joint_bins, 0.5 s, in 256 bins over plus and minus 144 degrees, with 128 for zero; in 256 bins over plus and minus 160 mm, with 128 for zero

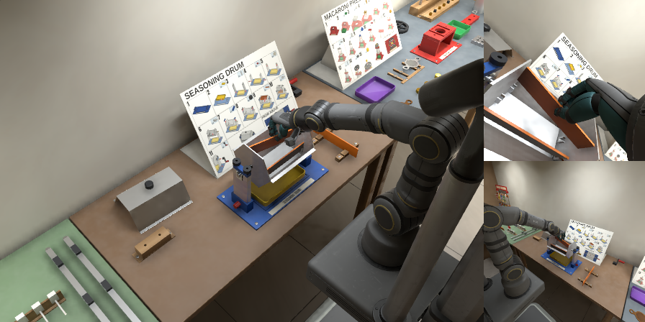R joints 15 -12 14 133 -9 12 15, 463 -1 209, 19 -2 -98, 98 -11 19, 0, tips 14 34 104, 20 45 105, 6 43 105. Torso joints 520. Base. Camera -169 741 1116, 50 -48 -72, -70 -72 -1

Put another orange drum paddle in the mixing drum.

141 131 141 129 119 123 137 0 128 128 128 128 128 128 128 128 128 128 128 128 128
